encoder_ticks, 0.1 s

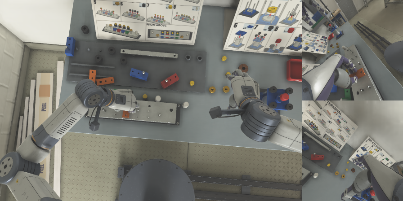R joints 93 52 -88 127 58 -83 77, 498 -162 264, 0 0 -100, 100 1 0, 96, tips 15 -12 123, 21 106 124, 4 106 125, -13 107 122, -28 104 102. L joints 31 49 -42 107 85 -73 -49, 444 176 76, -2 0 -100, -6 100 0, 11, tips 15 -33 124, 23 -57 125, 6 -61 125, -10 -42 57, -22 -41 52. Torso joints 734. Camera 325 86 1078, 16 0 -99, 9 -100 1
3104,2642,1045,3499,2709,1105,2920,96,15,-12,123,21,106,124,4,106,125,-13,107,122,-28,104,102,2400,2607,1575,3266,3012,1221,1490,11,15,-33,124,23,-57,125,6,-61,125,-10,-42,57,-22,-41,52,734

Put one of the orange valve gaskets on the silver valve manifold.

3104,2642,1045,3499,2709,1105,2920,96,15,-12,123,21,106,124,4,106,125,-13,107,122,-28,104,102,2396,2605,1573,3261,3009,1225,1484,0,15,-38,123,23,-56,124,6,-58,124,-10,-43,57,-21,-41,52,734
